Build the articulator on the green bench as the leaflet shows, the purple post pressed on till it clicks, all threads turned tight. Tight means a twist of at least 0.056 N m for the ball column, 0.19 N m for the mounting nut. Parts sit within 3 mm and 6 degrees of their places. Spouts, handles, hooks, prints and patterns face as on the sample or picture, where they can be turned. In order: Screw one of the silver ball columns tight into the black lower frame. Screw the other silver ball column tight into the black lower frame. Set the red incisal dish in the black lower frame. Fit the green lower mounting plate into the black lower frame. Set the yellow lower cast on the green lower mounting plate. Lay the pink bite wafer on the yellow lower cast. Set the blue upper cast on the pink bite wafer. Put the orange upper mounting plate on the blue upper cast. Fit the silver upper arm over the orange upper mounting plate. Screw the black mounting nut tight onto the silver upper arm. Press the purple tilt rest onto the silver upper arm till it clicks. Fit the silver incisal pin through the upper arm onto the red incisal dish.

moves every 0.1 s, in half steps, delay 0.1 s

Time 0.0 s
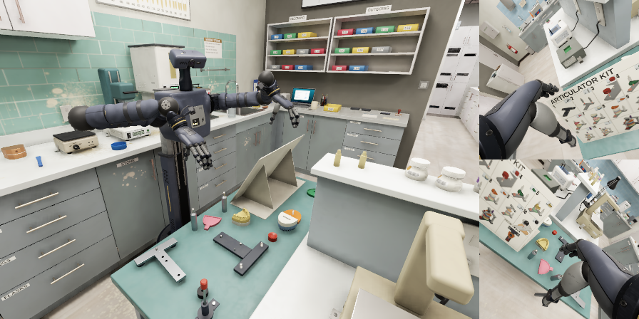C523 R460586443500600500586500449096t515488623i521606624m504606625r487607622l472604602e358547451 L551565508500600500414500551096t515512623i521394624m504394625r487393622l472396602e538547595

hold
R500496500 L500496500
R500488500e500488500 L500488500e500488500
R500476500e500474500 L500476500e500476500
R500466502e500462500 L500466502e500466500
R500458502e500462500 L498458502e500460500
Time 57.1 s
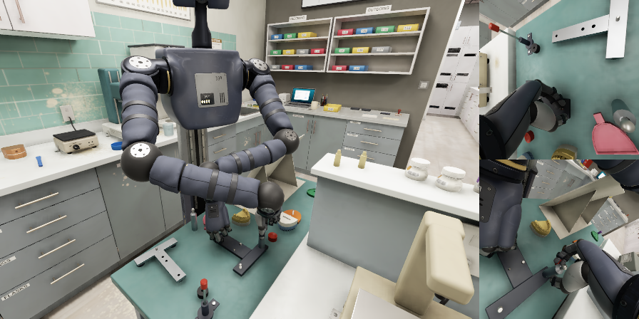C523 R518623390500600500508500600026t515526624i523567625m507568625r490540566l478539558e445554370 L482634401520589541498459591016t515469624i524439625m506437625r490460566l479461559e542566442

R500500498500412502500t500504500i501496500m500491500e580476529
R500502498500430502500i500496500m500496500 Li503482503
R498502498500456500500t500504500i500495500m500496500
R498502498t500504500i500495500m500496500 Li503482502
R500502498500514500500t500501500i500499500m499500500
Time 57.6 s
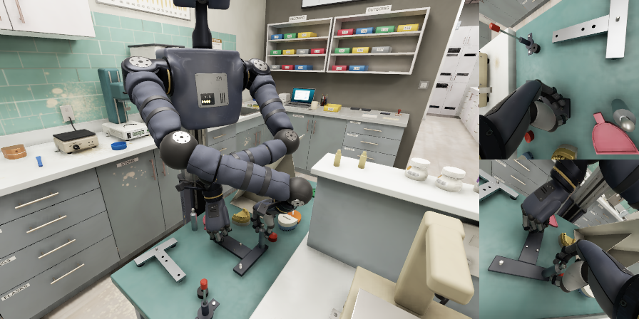C523 R518623390500600500441500581018t515530624i524563625m507562625r490540566l479539559e463549377 L483633401520589541498459591016t515469624i524438625m506437625r490460566l479461559e542566442

R500502498500542500500t501508498i499497499m499497499r500501499l500500499
R498502498500558500500t501516494i498493497m499494496r500500497l500500497
R498500498500560500500t502516495m500493497e450508475 Li503483503
R500500498500542500500t503513496m500495498r500500497l501501498
R500500498500518500500t504515496i499493498m500494498r500500497l501501498
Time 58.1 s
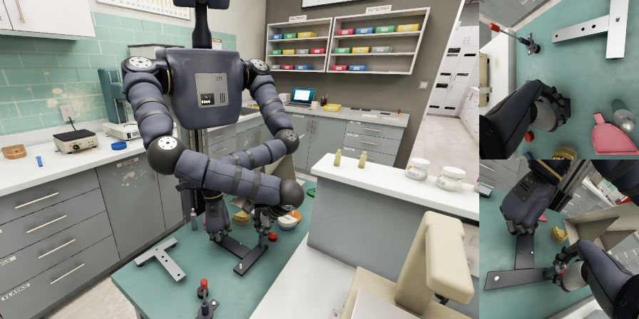C523 R518623390500600500473500596014t514532624i523561625m506560624r490540563l479540557e455552373 L482633401520589541498459591016t515469624i524437625m506437625r490460566l479461559e542566442

Rt504516495i499492498m500493497l501501498
Rt504517494i499492497r500500497l500500498 Li502483503
Rt504519493i498489496m500490496l500500498
Rr500501497l500500498
Rl500501498
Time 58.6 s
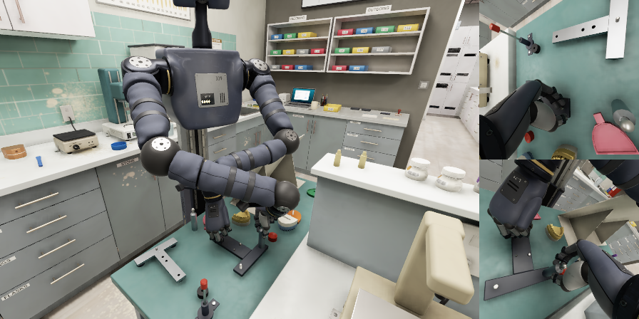C523 R518623390500600500481500598013t514533624i524561625m506560624r490540559l479541553e453552372 L482633401520589541498459591016t515469624i524437625m506437625r490460566l479461559e542566442

Rr500501498 Li503484503
hold
hold
Rr500501499l500500499
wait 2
R498500498500524500500t505520493r499502499
R498500498500546500500
R498500498500552500500
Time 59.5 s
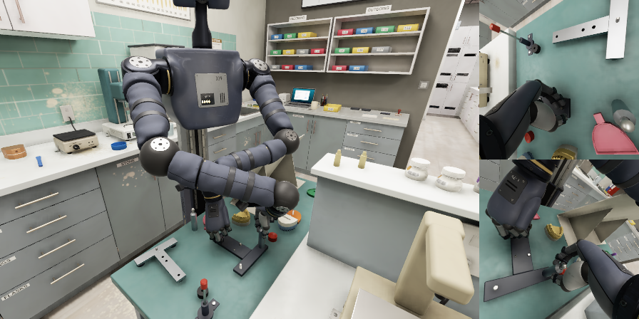C523 R518623390500600500487500599013t514533624i524561625m506560625r490542556l478541551e451552372 L482633401520589540498459591016t515469624i524438626m506437625r490460566l479461559e542566442

R498500498500548500500 Li502484502
R500500498500532500500
Rt509520493i498491497
hold
hold
